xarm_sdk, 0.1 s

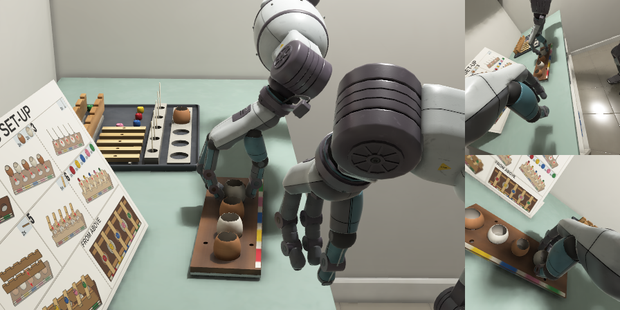R 626 -72 44, -2 -1 -100, 95 -31 -1, 37, tips 21 28 154, 33 85 154, 9 87 154. L 638 349 141, 0 0 -100, -15 99 0, 20, tips 21 -38 153, 30 -78 155, 6 -78 154. Base. Camera 923 974 559, -25 -89 -38, -96 26 2
right.set_servo_cartesian([625.8, -71.8, 43.8, -179.2, 0.7, 71.7])
right.set_gripper_position(265)
right.move_thumb(21.5, 28.4, 153.7)
right.move_index(33.4, 85.2, 154.5)
right.move_middle(8.9, 86.8, 154.4)
left.set_servo_cartesian([637.9, 348.9, 141.1, -179.8, -0.3, -171.2])
left.set_gripper_position(141)
left.move_thumb(21.2, -37.9, 153.0)
left.move_index(29.8, -77.7, 154.6)
left.move_middle(5.9, -78.4, 154.1)
base.move(0.0, 0.0, 0.0)

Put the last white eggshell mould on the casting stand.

right.set_servo_cartesian([625.9, -71.8, 38.8, -179.3, 0.6, 71.7])
right.set_gripper_position(159)
right.move_thumb(21.8, 32.5, 152.4)
right.move_index(32.9, 82.3, 153.9)
right.move_middle(8.9, 84.4, 153.7)
left.set_servo_cartesian([637.9, 349.0, 141.4, -179.8, -0.3, -171.2])
left.set_gripper_position(144)
left.move_thumb(21.0, -37.9, 153.0)
left.move_index(29.8, -77.9, 154.7)
left.move_middle(6.0, -78.5, 154.1)
